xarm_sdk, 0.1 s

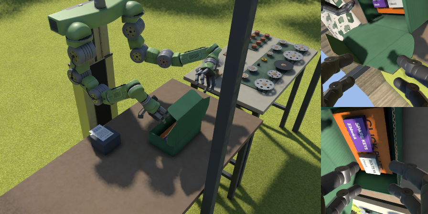R 536 -74 917, 36 44 -82, -93 17 -31, 39, tips 18 -28 147, 18 27 147, -18 28 147, -18 -28 147. L 620 182 1023, 33 -85 -41, 40 52 -76, 59, tips 18 38 146, 18 -37 146, -18 -37 146, -18 37 146. Base. Camera 1311 -1050 2002, -49 60 -63, 77 64 1
right.set_servo_cartesian([535.5, -73.6, 917.4, -159.1, 28.3, -90.3])
right.set_gripper_position(266)
right.move_thumb(18.4, -28.0, 146.5)
right.move_index(18.4, 27.5, 146.8)
right.move_middle(-18.4, 27.6, 146.6)
right.move_ring(-18.4, -27.8, 146.8)
left.set_servo_cartesian([619.9, 181.7, 1022.6, -118.1, 30.7, -173.8])
left.set_gripper_position(400)
left.move_thumb(18.1, 38.3, 146.3)
left.move_index(18.4, -37.0, 146.5)
left.move_middle(-18.4, -36.8, 146.3)
left.move_ring(-18.4, 37.0, 146.3)
base.move(0.0, 0.0, 0.0)

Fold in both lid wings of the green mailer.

right.set_servo_cartesian([552.2, -91.9, 939.5, -160.1, 42.7, -91.9])
right.set_gripper_position(269)
right.move_thumb(18.4, -28.0, 146.6)
right.move_index(18.4, 28.2, 146.1)
right.move_middle(-18.4, 27.4, 146.1)
right.move_ring(-18.4, -28.2, 146.8)
left.set_servo_cartesian([622.0, 191.4, 1022.5, -128.8, 41.4, -184.9])
left.set_gripper_position(362)
left.move_thumb(18.1, 34.8, 146.3)
left.move_index(18.4, -32.9, 146.4)
left.move_middle(-18.4, -33.3, 146.3)
left.move_ring(-18.4, 33.4, 146.3)
base.move(-0.1, 0.0, 0.0)
